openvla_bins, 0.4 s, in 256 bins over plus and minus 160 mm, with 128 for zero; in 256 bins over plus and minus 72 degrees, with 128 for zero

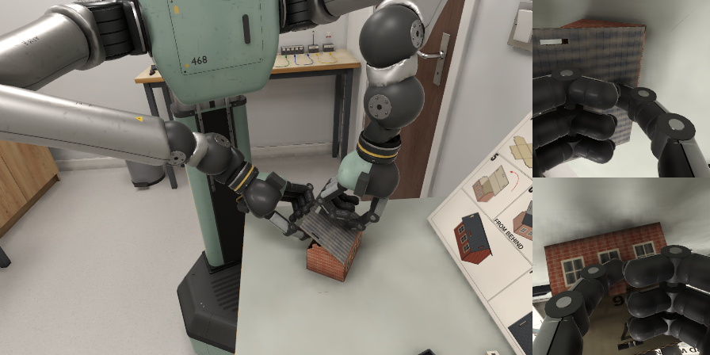R 83 98 628, 78 60 16, 38 -66 65, 0, tips 0 -5 148, 23 11 108, 0 11 108, -23 11 108. L 155 80 580, -7 79 61, 86 35 -36, 0, tips 0 -2 144, 23 -11 108, 0 -11 108, -23 -11 108. Base. Camera 470, -7 -84 -54

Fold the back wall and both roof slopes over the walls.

129 130 131 131 130 125 0 128 130 127 128 128 128 128 128 128 128 128 128 127 129 129 124 133 123 0 128 130 129 128 128 128 128 128 128 128 128 128 128 128 128
